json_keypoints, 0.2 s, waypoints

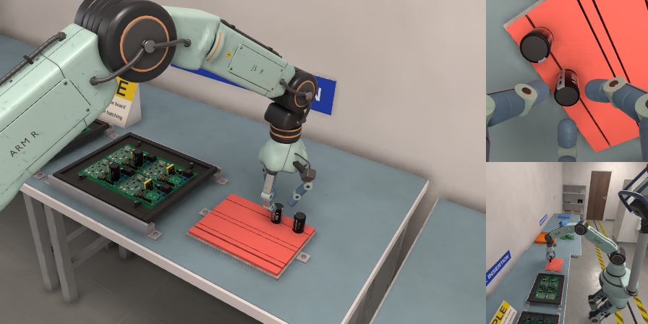R 586 -178 71, 0 0 -100, -50 87 0, 35, tips 0 -26 147, 23 13 147, -22 13 146. Base. Camera -161 -539 682, 72 44 -54, 54 -84 4
{"arm": {"points": [585.8, -177.4, 191.2, 599.9, -201.7, 71.3, 572.3, -153.6, 71.1], "thumb": [0.0, -25.8, 146.5], "index": [22.7, 12.8, 146.8], "middle": [-21.8, 12.8, 146.2]}, "base": [0.0, 0.0, 0.000]}

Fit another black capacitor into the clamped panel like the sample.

{"arm": {"points": [585.7, -177.6, 171.5, 599.6, -201.9, 51.6, 572.1, -153.9, 51.5], "thumb": [0.0, -25.5, 146.5], "index": [22.8, 12.8, 146.8], "middle": [-22.0, 12.8, 146.2]}, "base": [0.1, 0.4, 0.000]}
